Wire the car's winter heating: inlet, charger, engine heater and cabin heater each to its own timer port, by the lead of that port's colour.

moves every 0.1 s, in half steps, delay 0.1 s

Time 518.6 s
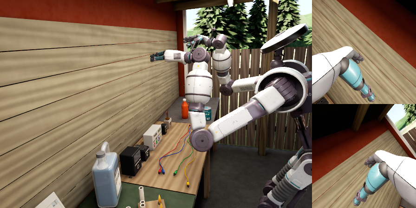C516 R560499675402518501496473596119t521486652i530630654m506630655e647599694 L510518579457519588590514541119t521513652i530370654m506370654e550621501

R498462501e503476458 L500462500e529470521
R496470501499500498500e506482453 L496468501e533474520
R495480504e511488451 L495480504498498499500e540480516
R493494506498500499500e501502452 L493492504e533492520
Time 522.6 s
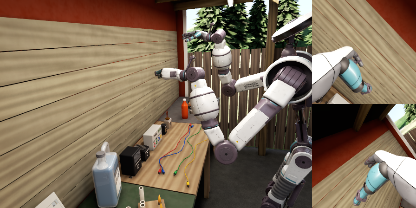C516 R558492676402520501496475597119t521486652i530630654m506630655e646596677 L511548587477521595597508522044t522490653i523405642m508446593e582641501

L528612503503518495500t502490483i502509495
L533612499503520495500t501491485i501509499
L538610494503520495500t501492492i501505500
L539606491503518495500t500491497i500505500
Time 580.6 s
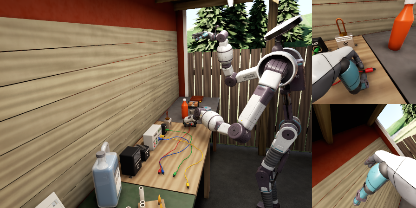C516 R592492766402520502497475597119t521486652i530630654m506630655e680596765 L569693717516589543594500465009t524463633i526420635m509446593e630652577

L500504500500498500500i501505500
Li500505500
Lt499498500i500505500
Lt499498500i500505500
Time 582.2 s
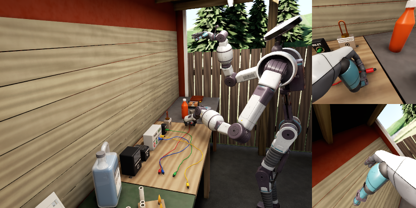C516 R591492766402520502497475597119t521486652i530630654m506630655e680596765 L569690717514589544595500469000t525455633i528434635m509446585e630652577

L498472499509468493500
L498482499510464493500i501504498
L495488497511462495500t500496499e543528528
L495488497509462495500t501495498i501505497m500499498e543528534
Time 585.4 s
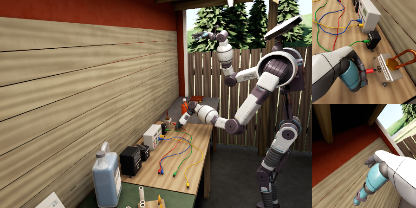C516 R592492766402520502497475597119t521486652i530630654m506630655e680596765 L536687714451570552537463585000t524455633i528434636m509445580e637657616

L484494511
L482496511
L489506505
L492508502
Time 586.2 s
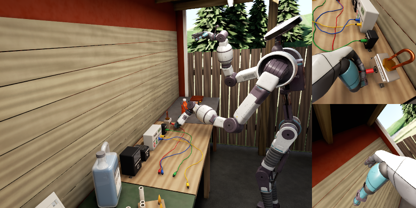C516 R592492766402520502497475597119t521486652i530630654m506630655e680596765 L533688716450570552537463585000t524455633i528434636m509445583e635656619

L498504501498498494500
L496502501497498490500
L496502501497498488500
L496500501496498487500
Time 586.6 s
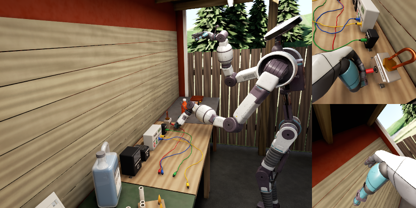C516 R592492766402520502497475597119t521486652i530630654m506630655e680596765 L532689716452572551534462586000t524455633i528434636m509445583e635655621

L498498501494498487500e481486516
L499492502493498483500
L497486503493498481500t501496499i501504498
L495482505495498481500i501505498m500500499
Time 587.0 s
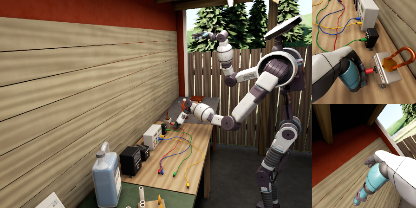C516 R592492766402520502497475597119t521486652i530630654m506630655e680596765 L532689716458578547530462588000t524455633i528434636m509445583e632653625

L495484504493498483500t501495498m500500498
L495490504495498489500t501495498i501506497m500500497
L497494503t501494497
Li501507496m500499498
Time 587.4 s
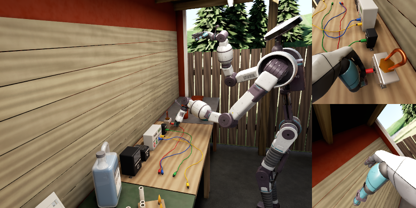C516 R592492766402520503497475597119t521486652i530630654m506630655e680596765 L532686716467583544524463590000t524455633i527433636m509445581e628649630

hold
hold
L497496503t502490495i502511494m500501501
L493496504t502484492i503516490
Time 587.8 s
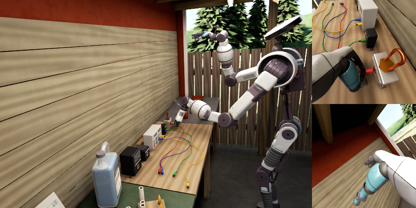C516 R592492766402520502497475597119t521486652i530630654m506630655e680596765 L532686716467584543524463590000t524455633i527433636m509444579e628649630

L487496506t503482491i504517489
L479496508m500499499
L475494509i504518489
L472494510
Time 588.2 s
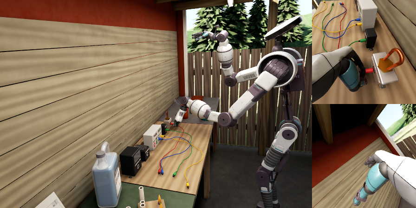C516 R592492766402520502497475597119t521486652i530630654m506630655e680596765 L532686717468584543523463590000t523453633i527433636m509444580e628648631

L472496510
hold
L483500505
L487500504
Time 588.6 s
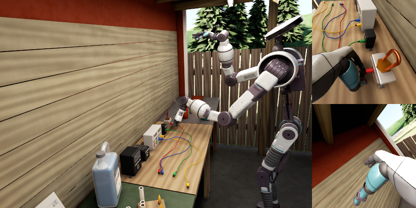C516 R593491765402520502497475597119t521486652i530630654m506630655e680596765 L531685717467584543523463590000t523453633i527433636m509444579e627647632

hold
L487500504
hold
hold
hold
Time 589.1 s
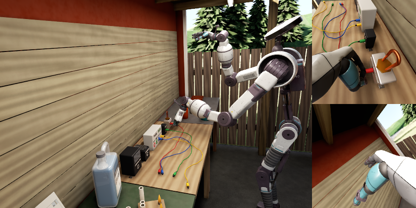C516 R592492766402520502497475597119t521486652i530630654m506630655e680596765 L531685717467584543523463590000t523453633i527433636m509444579e627648632

L492500502t503487493i503515492m500500499
L498500501t502491495i502511494
L502502499t502493496i502509495
L503502497t501495497i501507496
L505500496t501496498i501506497
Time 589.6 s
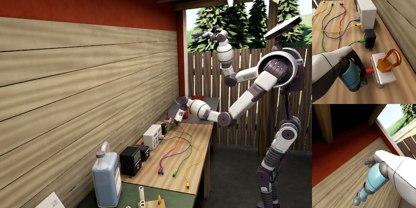C516 R591492766402520502497475597119t521486652i530630654m506630655e680596765 L531685717467584543524463590000t524454633i528434636m509444578e628648631

L504500499t501496499i501504498m500501501
Lm500501503
Lt501497498m500501504
Lt500497499i500503499m500501505
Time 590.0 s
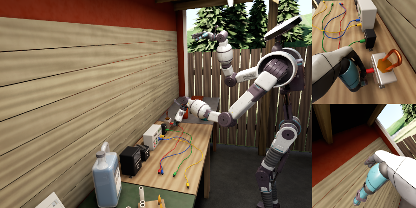C516 R591492766402520502497475597119t521486652i530630654m506630655e680596765 L531686717467584543524463590000t524454634i528434636m509445580e628648631

Rm500499500 Lm500500505
Ri497500500m500482500 Lm500500504
Ri494500500m500450485 Li501503498
Ri493500499m502434457
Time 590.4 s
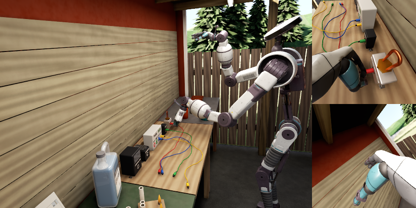C516 R591492766402520502497475597117t521486652i528629654m506618654e680596765 L531686717467584543524463590000t524455634i527434637m509445586e628648631

Ri495500499m503448443
Rm503477457
hold
Rm500499494
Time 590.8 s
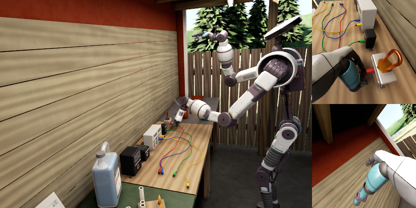C516 R591492766402520502497475597086t521486652i522629653m509555596e680596765 L531686717467584543524463590000t524455634i528434636m509445586e628648631

hold
Lm500500501
hold
Lt500497499m500500502
hold
Lt500498499
Lm500500501
hold
Lm500500501
R502502499t500502501i499491502 Li500502499
R510516499499496498500t500505501i500487502e524504518 Lt500501499i499498499m500500502
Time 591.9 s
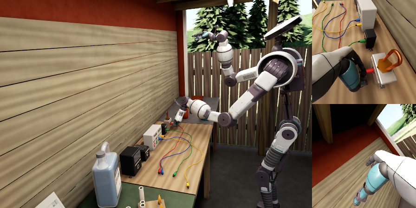C516 R591492766402520502497475597085t521486652i522629653m508554593e680596765 L531685717467584543524463590000t524455634i528434636m509445589e628648631

R518534497500492494500t500508501i500486501e538516525 Lt500505499i498491499m500500503
R533556499500486492500t500511501i500489500e548536524 Lt500508500i498487499
R541574497501482487500t500512501i500490500e554556514 Lt500507500
R545588496500480485500i500490497e578556528 Lt500504500
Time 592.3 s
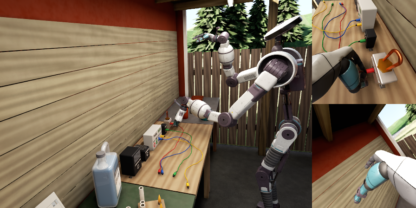C516 R595498765403523498492475597069t522494654i522613654m508554593e686600768 L532685717467584544524463590003t524459633i527426635m509446592e628648631

R545590492500478485500t500505499i501489492e589554529 L498496501
R548598495500476484500t500506499i502490486e591560522 L505494496
R548602495499476482500t499508499i502491484e586566511 L515490494
R548598495500476484500t500508497i502492489e587560507 L519468493
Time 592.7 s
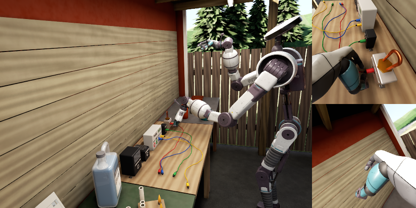C516 R604517763407532484476477594051t522505654i523597646m508554593e702612773 L532685716467584544524463590010t524463633i526420635m509446592e628649631

R548596493500476484500t501509492i502491496 L522452490e498502486
R548600493500476484500t502511484i501490499 L528444480e499504480
R548598493500478484500t502511483i501495500 L529436469501498502500e501508473
R548600493500478484500t501510488i500495500 L529428455501496504500e503512466
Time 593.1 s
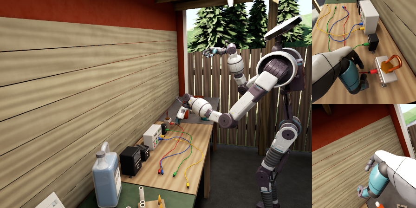C516 R614537762415542470459480589032t523518645i525585635m508554593e720624773 L536677714467584544524463590010t524463633i526420635m509446592e628650628

R546600493499476482500t500510495i500496500 L528422443500494506500e501512460
R546598493500476484500t500509499 L527418432500494506500e500510456
R546594493500478484500 L527420432500494506500
R542588495500480485500 L522430436500494506500e528520490
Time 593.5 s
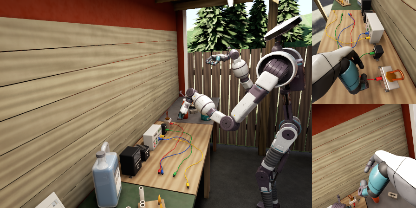C516 R624557760425551457444485581016t524531633i526580635m508554593e739633771 L542661703462582543523463590010t524463633i526420635m509446592e629652620

R536580494500480485500 L517440441500494506500e568534535
R536580496500480485500t500501500 L516446437500492506500e589538558
R540586495500480485500 L515442427499490511500e581530552
R542590495500480485500t500502500 L514438415499490513500e563522534
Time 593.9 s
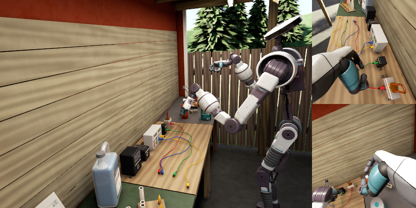C516 R632575758437558448432491573013t524534634i526580635m508554593e755638768 L545648690457580542521463591010t524463633i526420635m509446592e639658623

R539586491500480485500t500500499i500499499 L512438408499490513500e547516518
R531570493501484487500t501502499i501497499m500500498 L509440404499488513500e533510505
R522552496499488490500t500499500i500500501m500500501 L507442405497488513500e521508494
R514532498500492494500t500502500i500499500m500500499 L505446405499488513500e513508486
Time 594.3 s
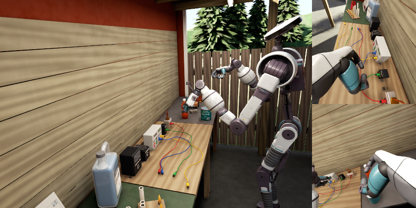C516 R641591756450563441423498563011t524535633i526579634m508554592e769641764 L548635673448575540518464592010t524463633i526420635m509446592e650661627

R506514498t500501500i499502500m500500501 L505448405499488513500e507508481
Rt500501500i500501500 L504446403499488513500e500506479
L504446403499488513500e498504478
L504446403499488513500e493502475
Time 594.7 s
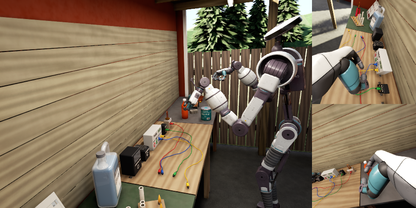C516 R643596756453564439420500561010t524537633i526579635m508554593e772642763 L548624654439570536514465593010t524463633i526420635m509446592e651663624

L505446405499488513500e491502474
L505446405499488513500
R500502500 L503448406499488513500
L503446406499488513500
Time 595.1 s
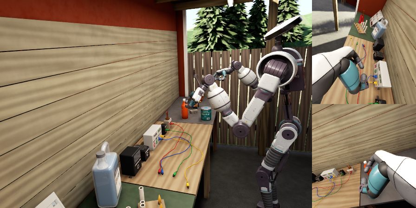C516 R643596756453564439420500561010t524537633i526580635m508554593e772641764 L549613634430565531510466593010t524463633i526420635m509446592e650663618

L505446405501488512500
L506448409501490512500
L504454418499490513500
L502462433499492511500e481494470
